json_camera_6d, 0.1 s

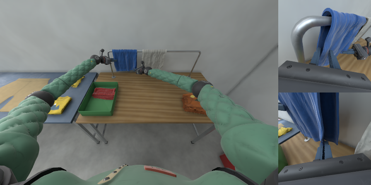R -51 -266 1071, -68 -24 69, 69 -52 50, 3. L -262 -351 996, 66 -25 71, 71 51 -48, 27. Base. Head 0 46. Camera 730, 0 -69 -73
{"right": {"position": [-0.051, -0.266, 1.071], "rotation": [-0.236, -0.818, -0.525, 0.691, -0.521, 0.501], "gripper": 0.003}, "left": {"position": [-0.262, -0.351, 0.996], "rotation": [0.240, -0.822, -0.516, 0.710, 0.511, -0.484], "gripper": 0.027}, "base": [0.000, 0.000, 0.000], "head": [0.000, 0.803]}

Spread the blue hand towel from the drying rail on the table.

{"right": {"position": [-0.051, -0.266, 1.070], "rotation": [-0.236, -0.817, -0.525, 0.691, -0.522, 0.500], "gripper": 0.003}, "left": {"position": [-0.261, -0.345, 1.003], "rotation": [0.239, -0.823, -0.515, 0.710, 0.510, -0.486], "gripper": 0.020}, "base": [0.000, 0.000, 0.000], "head": [0.000, 0.802]}
